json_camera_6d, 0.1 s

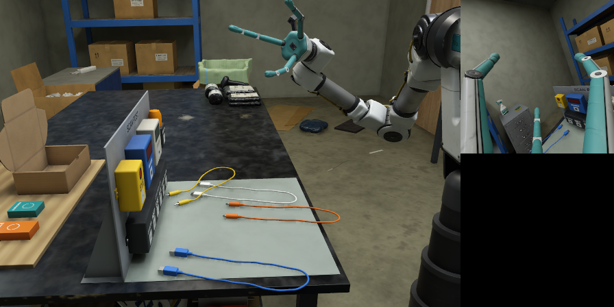R 77 -285 958, -63 3 -77, -59 64 50, 175, tips 0 -96 200, 83 48 200, -83 48 200. Camera 541, -2 -93 -36
{"arm": {"position": [0.077, -0.285, 0.958], "rotation": [-0.507, -0.771, 0.386, -0.586, 0.636, 0.502], "gripper": 0.175, "thumb": [0.000, -0.096, 0.200], "index": [0.083, 0.048, 0.200], "middle": [-0.083, 0.048, 0.200]}}

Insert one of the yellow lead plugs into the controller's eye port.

{"arm": {"position": [0.034, -0.252, 0.940], "rotation": [-0.598, -0.635, 0.489, -0.465, 0.772, 0.434], "gripper": 0.175, "thumb": [0.000, -0.096, 0.200], "index": [0.083, 0.048, 0.200], "middle": [-0.083, 0.048, 0.200]}}
